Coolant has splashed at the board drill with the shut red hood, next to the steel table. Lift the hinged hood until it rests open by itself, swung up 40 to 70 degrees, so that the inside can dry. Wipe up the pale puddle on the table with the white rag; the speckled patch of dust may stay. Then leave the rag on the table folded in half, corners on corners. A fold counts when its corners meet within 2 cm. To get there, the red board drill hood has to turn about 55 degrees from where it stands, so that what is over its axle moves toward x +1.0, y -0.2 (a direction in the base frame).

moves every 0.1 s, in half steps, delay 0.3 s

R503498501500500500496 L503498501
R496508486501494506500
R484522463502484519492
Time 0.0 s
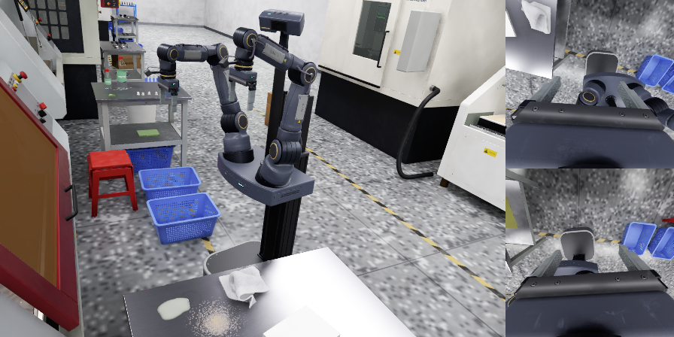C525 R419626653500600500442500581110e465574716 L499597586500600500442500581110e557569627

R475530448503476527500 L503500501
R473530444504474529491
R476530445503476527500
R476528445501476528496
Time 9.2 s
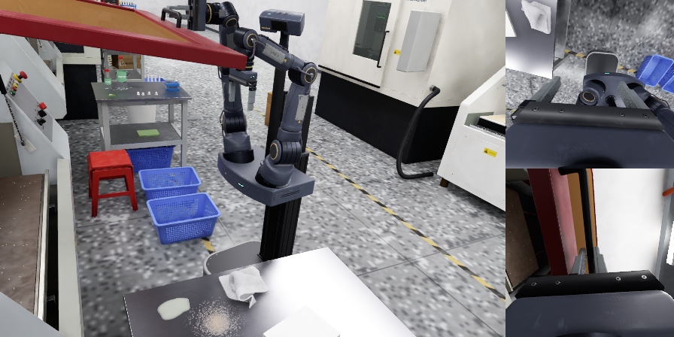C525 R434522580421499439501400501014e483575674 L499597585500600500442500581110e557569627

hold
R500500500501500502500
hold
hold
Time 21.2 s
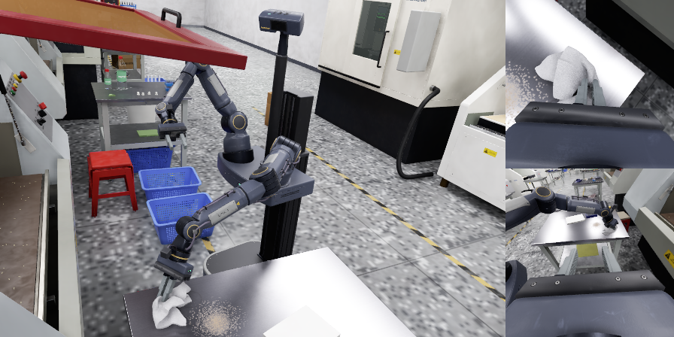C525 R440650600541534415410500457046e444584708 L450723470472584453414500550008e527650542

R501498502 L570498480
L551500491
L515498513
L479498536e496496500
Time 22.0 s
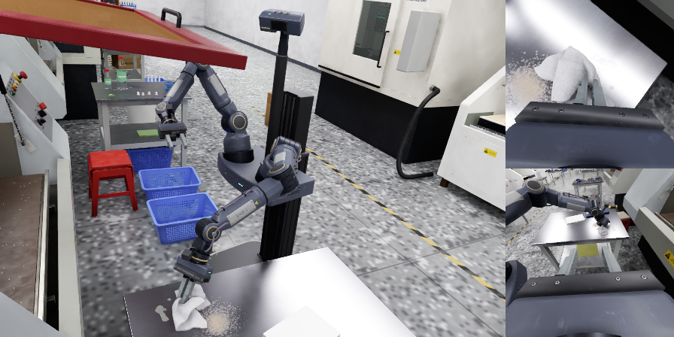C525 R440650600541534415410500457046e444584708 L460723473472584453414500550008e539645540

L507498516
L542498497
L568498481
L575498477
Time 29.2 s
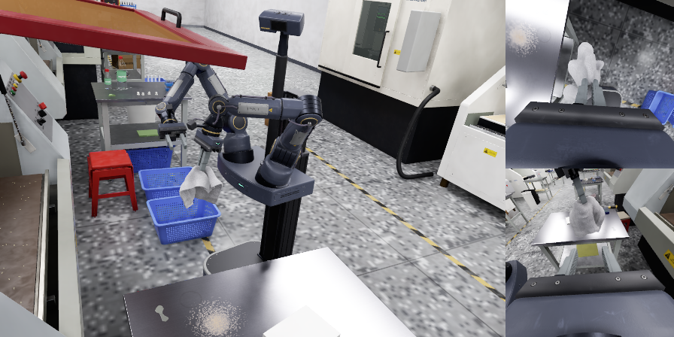C525 R440650600541534415410500457046e444584708 L468647549479597485441500581008e558590567

hold
hold
hold
hold
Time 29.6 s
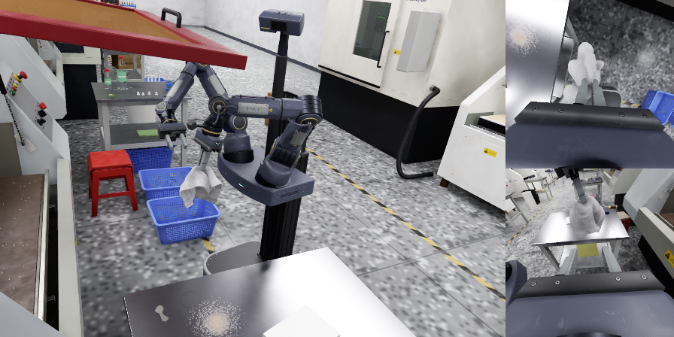C525 R440650600541534415410500457046e444584708 L468647549479597485441500581008e558590567

hold
hold
L496522462495498504500
L491544421491492509500
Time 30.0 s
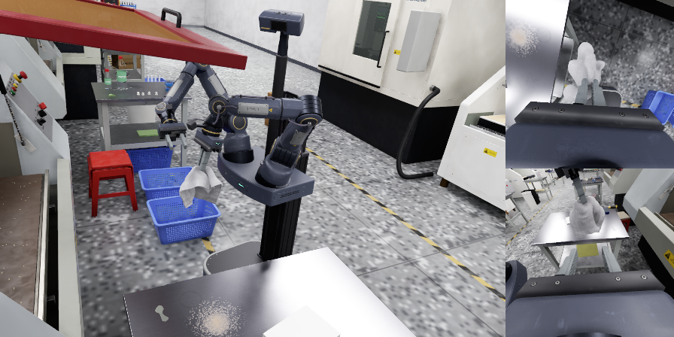C525 R440650600541534415410500457046e444584708 L468647549479597485441500581008e558590567

L488552405490490511500
L489550406490490511500e494536463
L489550406490490511500e492540462
L488550405490490511500e488542464
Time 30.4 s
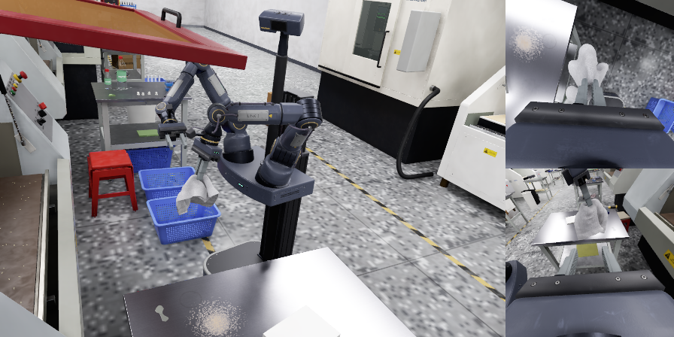C525 R440650600541534415410500457046e444584708 L466655535475595479437501578008e558594563

L489550406490488511500e485542467
L488550405488488512500e484544468
L489548406487488510500e482546469
L488550405487488510500
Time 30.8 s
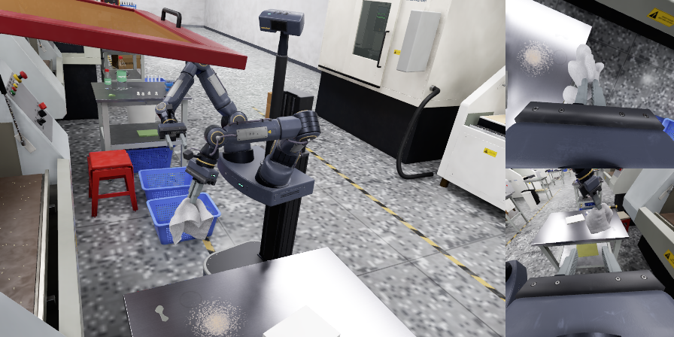C525 R440650600541534415410500457046e444584708 L463668512470590469430501572008e555603555

L489548406490488511500
L489548406490488511500
L489550406488486512500
L489550411490488511500
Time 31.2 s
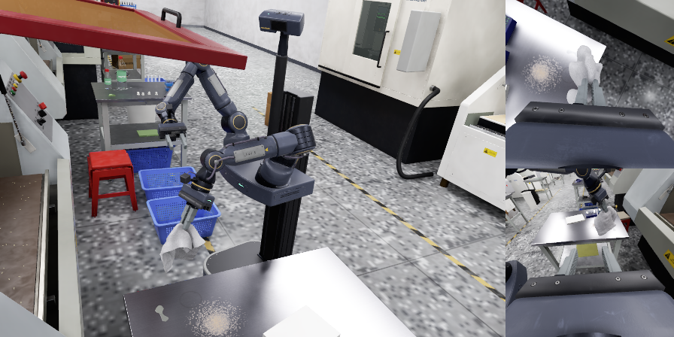C525 R440650600541534415410500457046e444584708 L461678494466586461426502567008e551614548

L490550419491490509500e466564478
L492550427491490509500e468564482
L493554435492492506500e465566485
L494558442494494505500
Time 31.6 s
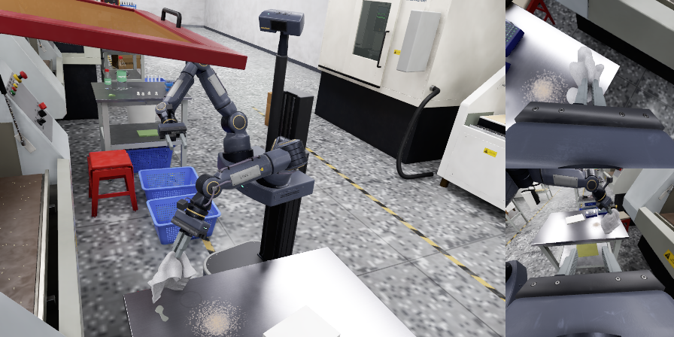C525 R440650600541534415410500457046e444584708 L458690474464580452421501561008e544627543

L492560453
L496560462499496503500
L496562467
L495564469498498501500
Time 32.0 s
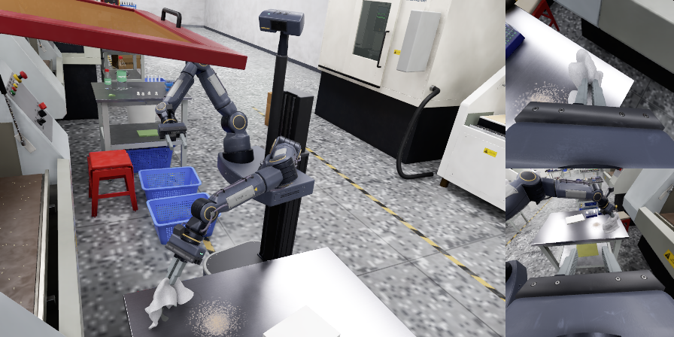C525 R440650600541534415410500457046e444584708 L456703461463577448419500558008e537641541

L493560475
L490554483
L477536508
L463518534
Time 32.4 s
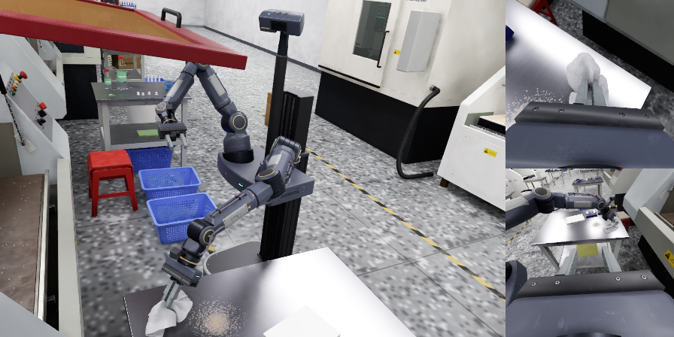C525 R440650600541534415410500457046e444584708 L455717454463577448418500558007e528655542

L455506551
L454502558e492482501
L462500552e492486501
L476500539
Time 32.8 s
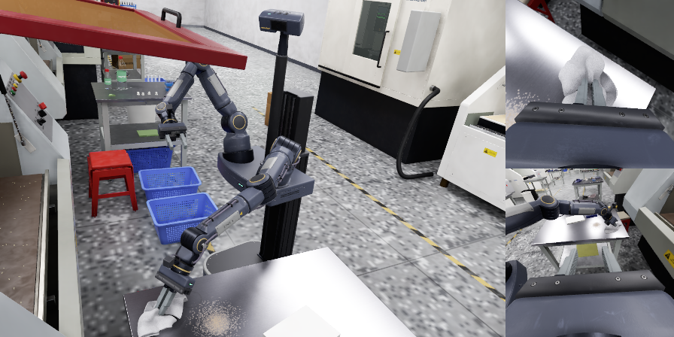C525 R440650600541534415410500457046e444584708 L447723460463576447418500558008e523657543

L508500508
L541500479
L564500461
L566500457
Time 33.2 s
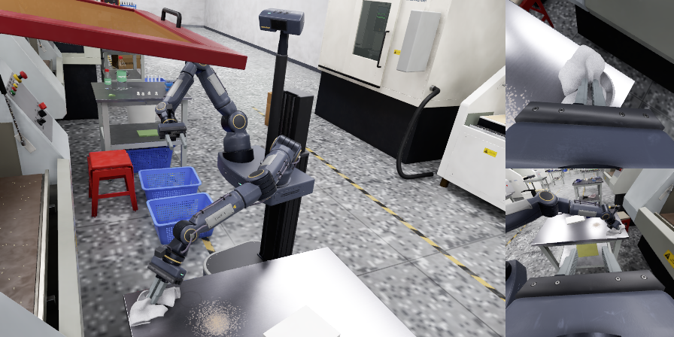C525 R440650600541534415410500457046e444584707 L444723465463576447418500558008e524654543

L555498467
L538498483
L509498516
L477498547e502476499
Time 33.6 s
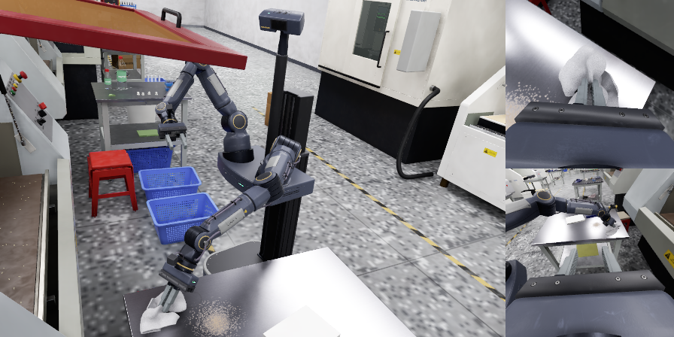C525 R440650600541534415410500457046e444584708 L455723458463576447418500558008e531655541

L461498565e490468502
L458496569e482468504
L465482564e487462506
L476462554e491456504
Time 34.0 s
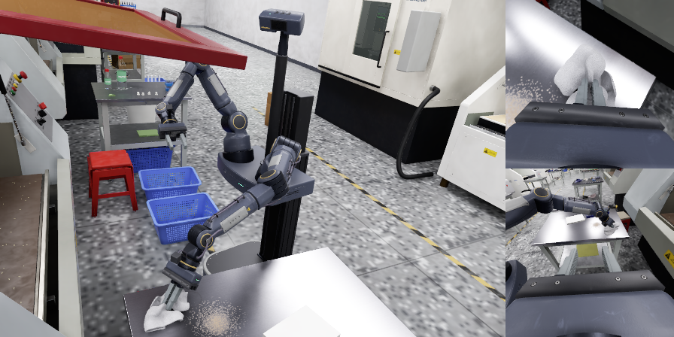C525 R440650600541534415410500457046e444584708 L452723465463576447418500557008e533650541

L492434545e511442506
L505412541e522434505
L514406546503504497500
L516412556503510492500
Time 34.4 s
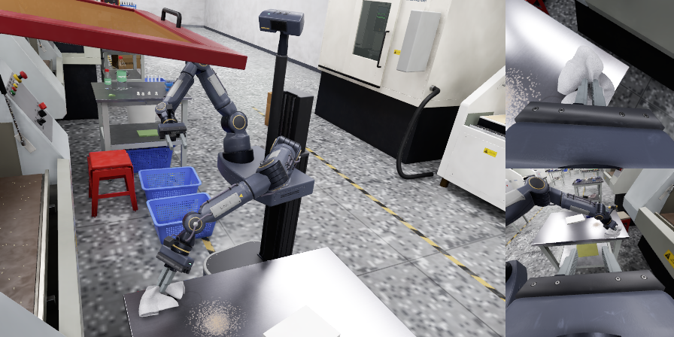C525 R440650600541534415410500457046e444584708 L447715477463576447418500558008e533639542

L519420568506514489500
L522426580507520486500
L524430583507522486500
L524432583507522486500e536452521
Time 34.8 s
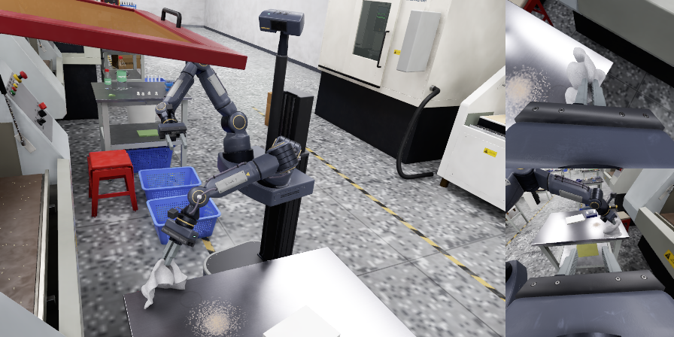C525 R440650600541534415410500457046e444584708 L450697489464579451422503563007e540623545

L522430584509524485500
L524432583509524485500
L524432583508524483500
L523428586508526483500
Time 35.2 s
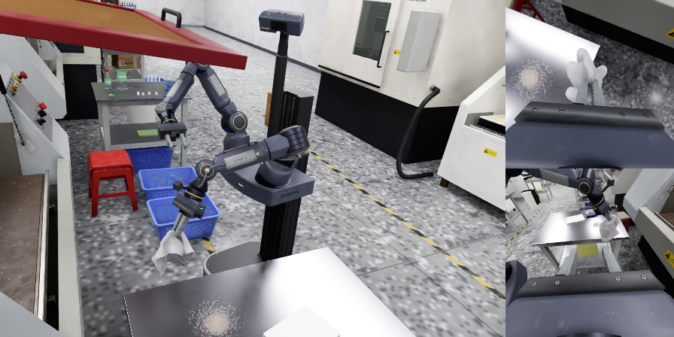C525 R440650600541534415410500457046e444584708 L456682507465586462434507575007e549610551

L523428586509526485500e524462529
L525428585507526486500e523466527
L526432583507524486500
L525430585509524485500
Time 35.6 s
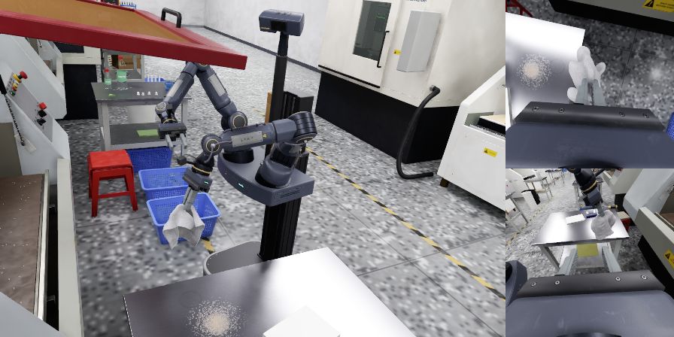C525 R440650600541534415410500457046e444584708 L461667525470591472449509585007e554600558

L525430585509526485500
L523432582509526485500
L514458551505516491500
L504484518
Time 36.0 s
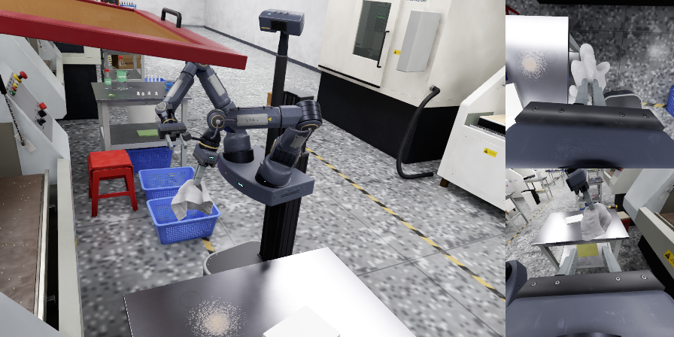C525 R440650600541534415410500457046e444584708 L466652543476595481465510593007e558592565

L502496504502502499500
L501496502502502499500
hold
hold
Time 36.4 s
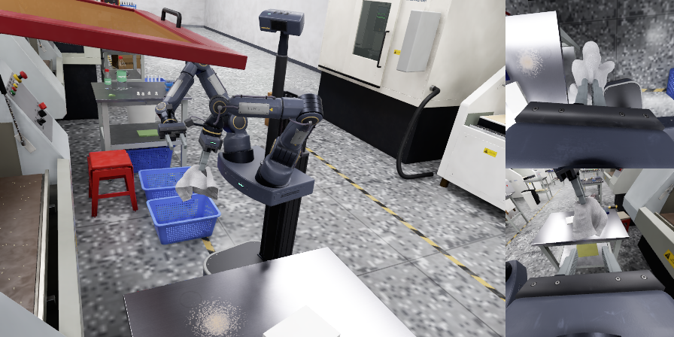C525 R440650600541534415410500457046e444584708 L468647549479597485471509595007e559590568

hold
hold
hold
L501500502500502500500
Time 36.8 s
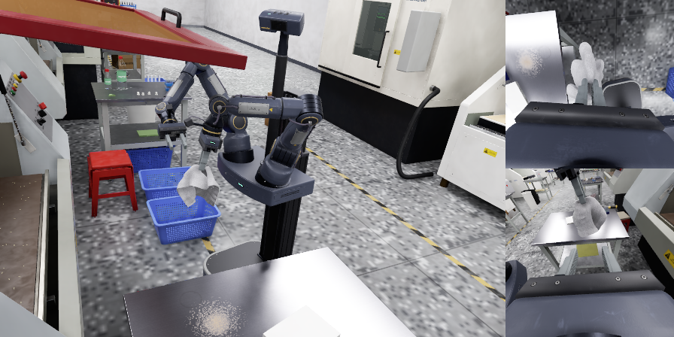C525 R440650600541534415410500457046e444584708 L468647549479597485472509596007e559590568

hold
hold
hold
hold
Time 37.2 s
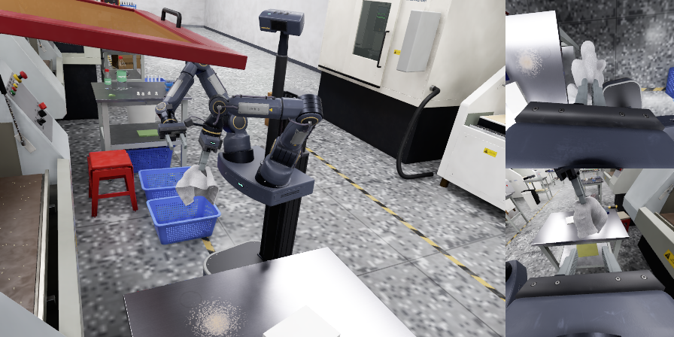C525 R440650600541534415410500457046e444584708 L468647549479597485472509596007e558590568

hold
hold
hold
hold
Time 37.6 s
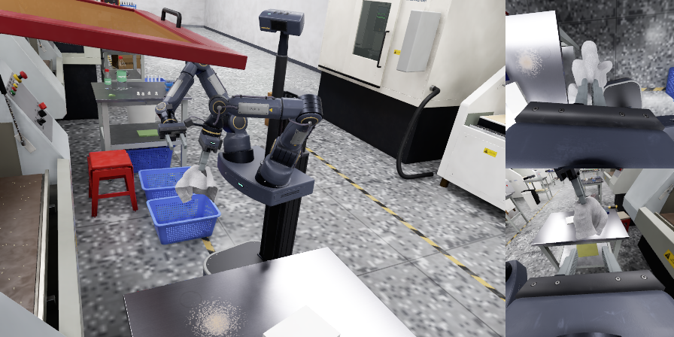C525 R440650600541534415410500457046e444584708 L468647549479597485472509596007e558590568

hold
hold
hold
hold
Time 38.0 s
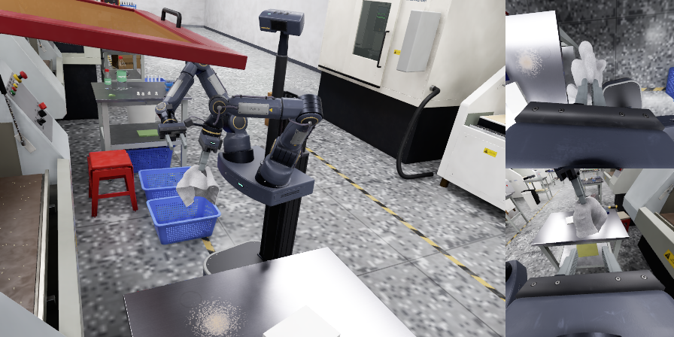C525 R440650600541534415410500457046e444584708 L468647549479597485472509596007e558590568

hold
hold
hold
hold
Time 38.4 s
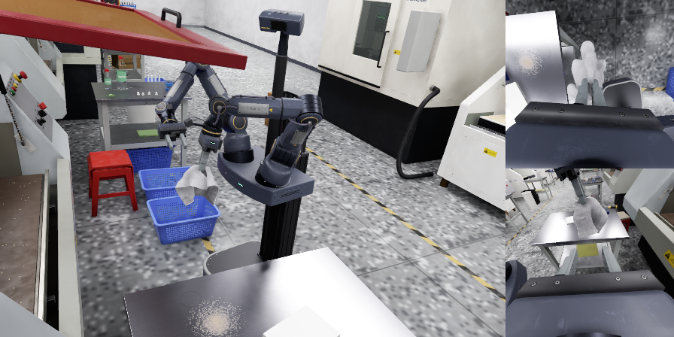C525 R440650600541534415410500457046e444584708 L468647549479597485472509596007e558590568

hold
hold
hold
hold
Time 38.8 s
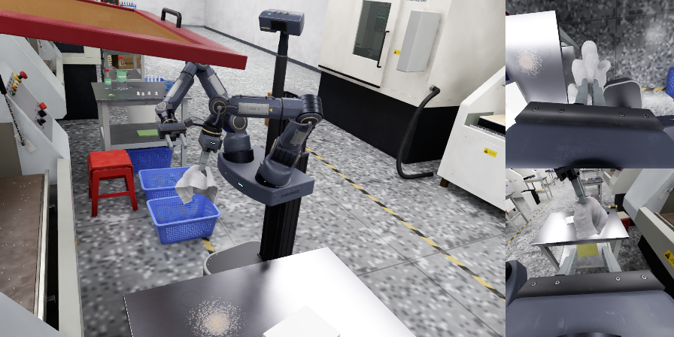C525 R440650600541534415410500457046e444584708 L468647549479597485472509596007e558590568

hold
hold
hold
hold
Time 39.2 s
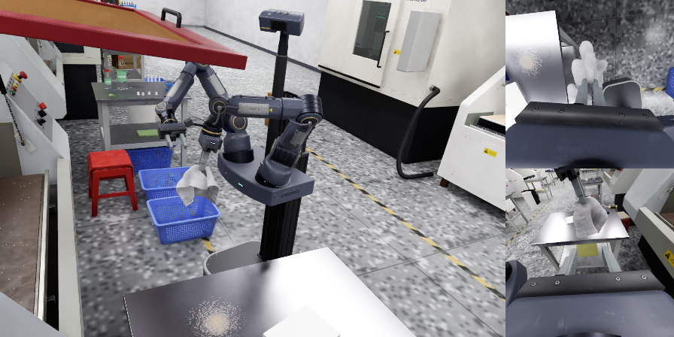C525 R440650600541534415410500457046e444584708 L468647549479597485472509596007e558590568

hold
hold
hold
hold
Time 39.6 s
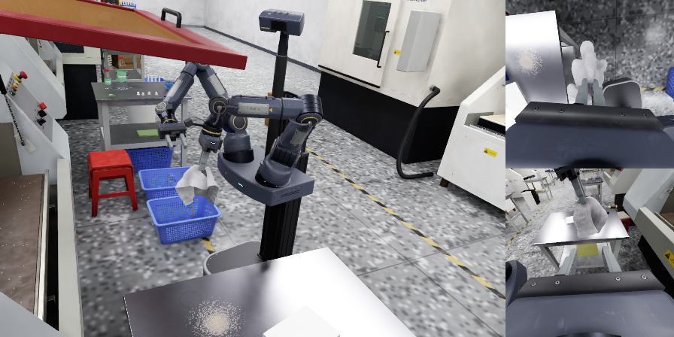C525 R440650600541534415410500457046e444584708 L468647549479597485472509596007e558590568

hold
hold
hold
hold
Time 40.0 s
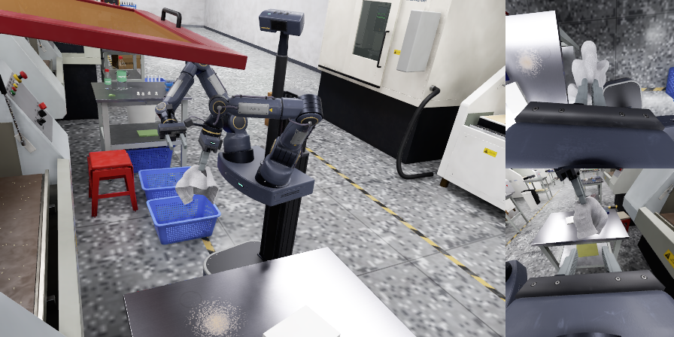C525 R440650600541534415410500457046e444584708 L468647549479597485472509596007e558590568

hold
hold
hold
hold
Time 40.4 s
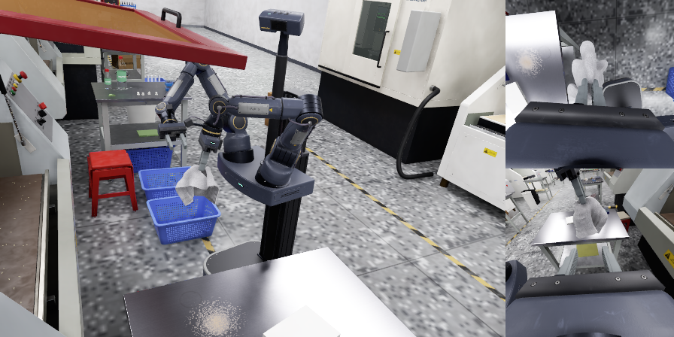C525 R440650600541534415410500457046e444584708 L468647549479597485472509596007e558590568

hold
hold
hold
hold
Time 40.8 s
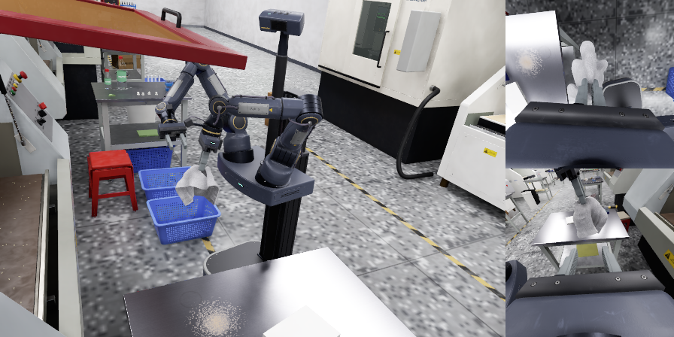C525 R440650600541534415410500457046e444584708 L468647549479597485472509596007e558590568

hold
hold
hold
hold
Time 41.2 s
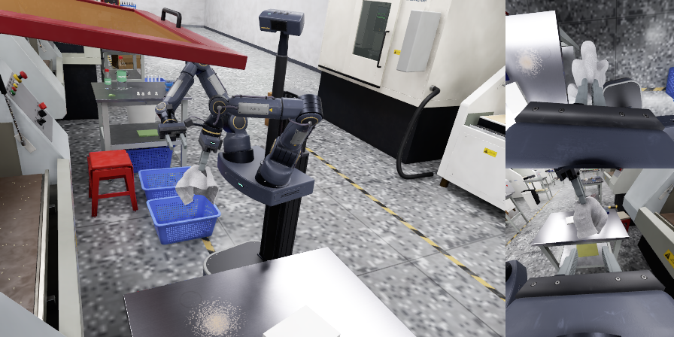C525 R440650600541534415410500457046e444584708 L468647549479597485472509596007e558590568

hold
hold
hold
hold
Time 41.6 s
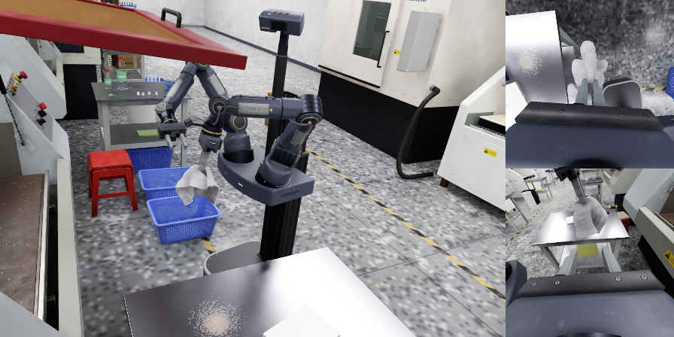C525 R440650600541534415410500457046e444584708 L468647549479597485472509596007e558590568

hold
hold
hold
hold
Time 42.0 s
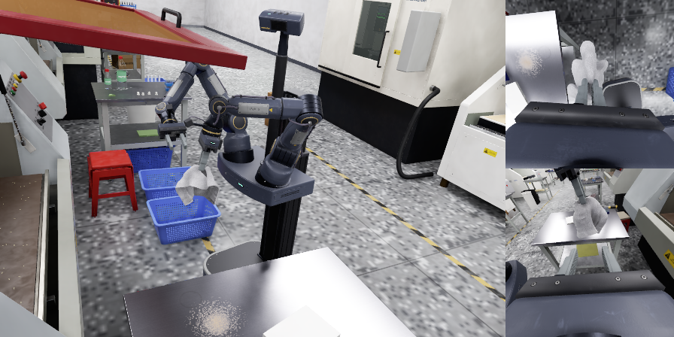C525 R440650600541534415410500457046e444584708 L468647549479597485472509596007e558590568

hold
R507504497497500499500 L498498501501518502500e506512489
R512508492495500498500 L496498500502532504500
R515510489495500498500 L496498500502538505500
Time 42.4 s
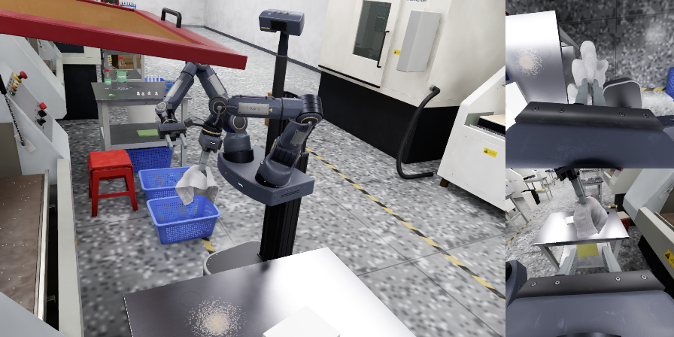C525 R440650600541534415410500457046e444584708 L468647549479597485472509596007e558590568

R516510491495500498500 L494498501502538505500
R516510491494500496500 L496498500501538506500e506526475
R513510490492500497500 L496498500502538505500
R513510490493500499500 L496498500502536504500
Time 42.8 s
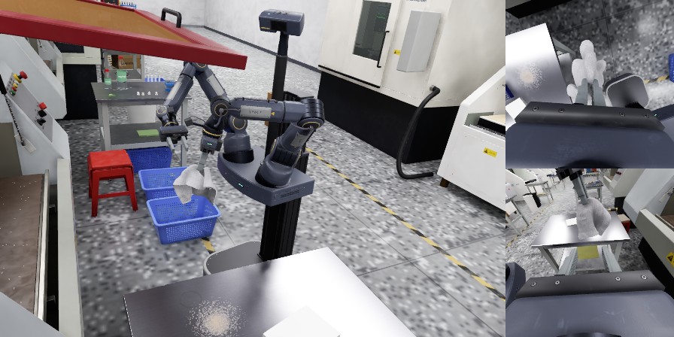C525 R443652598541530414410500457046e441586706 L467647549473596493497507600007e560594564

R514510492495500498500 L496498502502538504500
R514510492494500496500 L496498502502538504500
R516510491494500496500 L496498502502538505500
R516510491495500498500 L496500502501538506500
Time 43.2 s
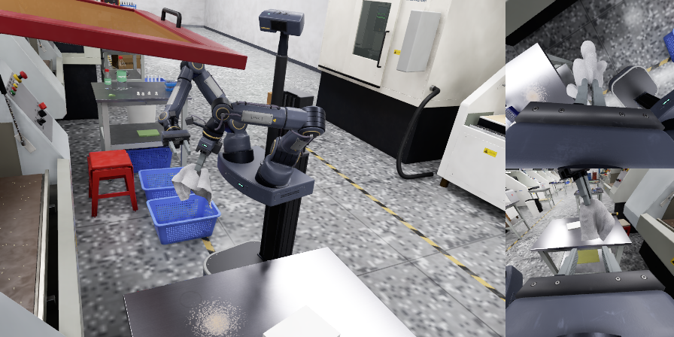C525 R446655595542525413410500457046e437589704 L466647548468595504528506596007e561599559

R514508492495500498500 L496498502501536506500e490534474
R514508492494500496500 L498498501502536504500
R513510490494500496500 L498498501502538504500
R513510490495500498500 L496498502502538504500
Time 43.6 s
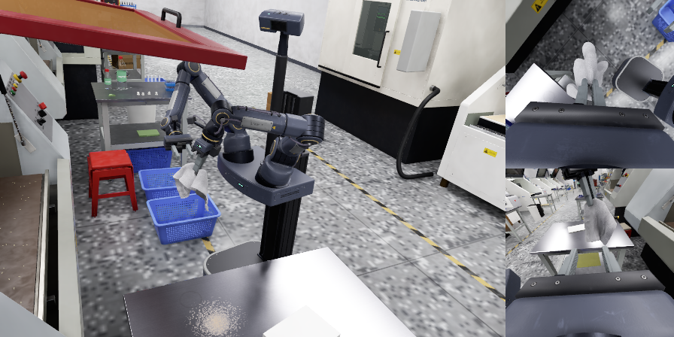C525 R449657593542520412410500457046e434593702 L464647548467593514552506585007e560605554

R514510492493500499500 L496498502502538505500
R514510492492500497500 L496498502501538506500
R514510492494500496500 L498498501500536504500
R514508492495500498500 L499498503502538504500
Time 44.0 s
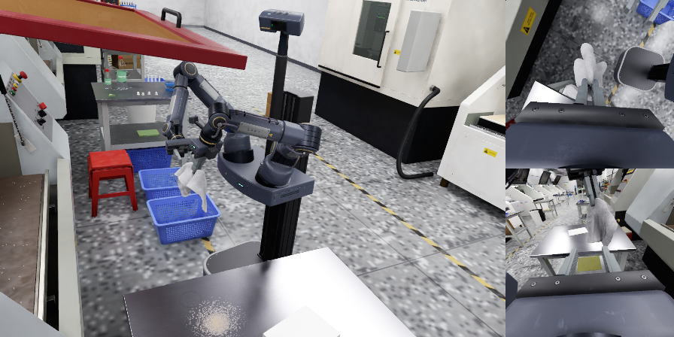C525 R451660590543516411410500457046e430597700 L464647548469592523571507570007e557611550

R514508492495500498500 L499498503502538504500
R516510491494500496500e487520480 L498498501501538506500e470528487
R516510491492500497500 L500498500501538506500
R513510490493500499500 L500498500502538504500
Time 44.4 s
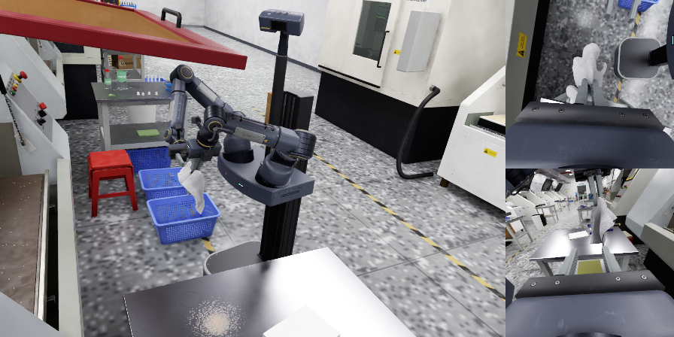C525 R455662588543510410410500457046e427601697 L463647548474591533589509545007e552616547

R514510492495500498500 L498498501502538504500
R514510492494500496500 L498500501502538504500e466504502
R514508492494500496500 L500498500502538505500e471488509
R514508492495500498500 L500496500501536506500
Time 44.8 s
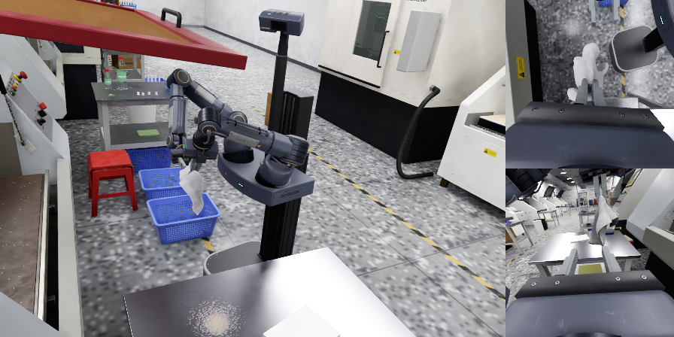C525 R457665585543506410410500457046e424606693 L463647547480589540597512522007e545620546

R514508492495500498500 L501498502500534504500e471492509
R509506496 L501500502499524503500
hold
hold
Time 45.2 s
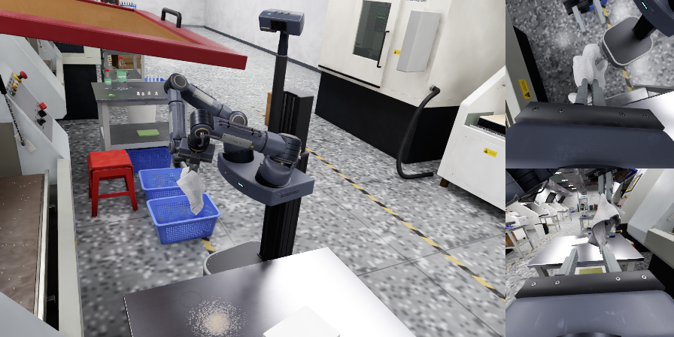C525 R460667583543500410410500457046e421611689 L462647546489588546599515494007e539618547

L503498501500500500500
hold
hold
hold
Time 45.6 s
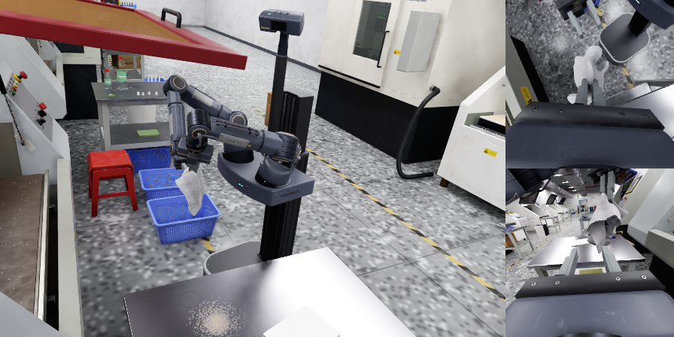C525 R460667583543500410410500457046e421611689 L462647546489588546598516493007e538618547

hold
hold
hold
hold
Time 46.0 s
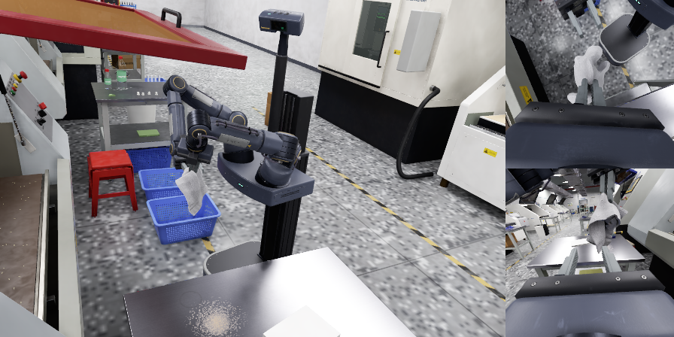C525 R460667583543500410410500457046e421611689 L462647546489588546598516493007e538618547

hold
hold
hold
hold
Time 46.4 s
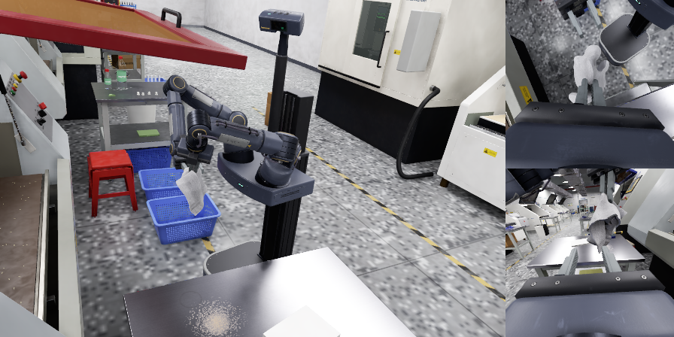C525 R460667583543500410410500457046e421611689 L462647546489588546598516493007e538618547

hold
hold
hold
hold
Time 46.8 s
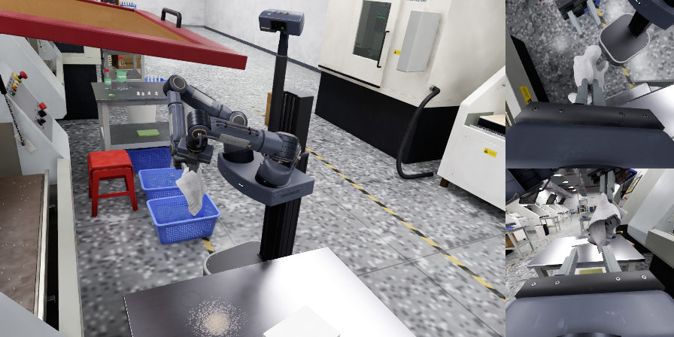C525 R460667583543500410410500457046e421611689 L462647546489588546598516493007e538618547

hold
hold
hold
hold
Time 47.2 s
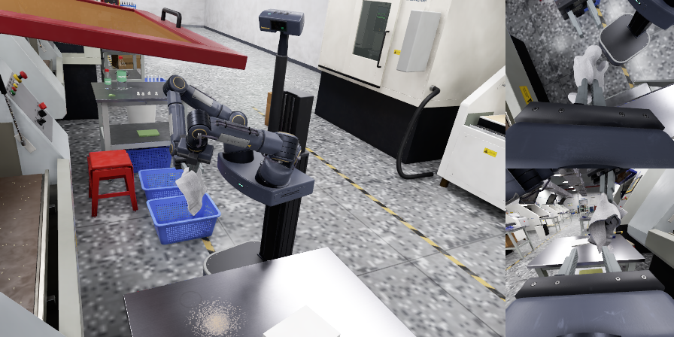C525 R460667583543500410410500457046e421611689 L462647546489588546598516493007e538618547

hold
hold
hold
hold
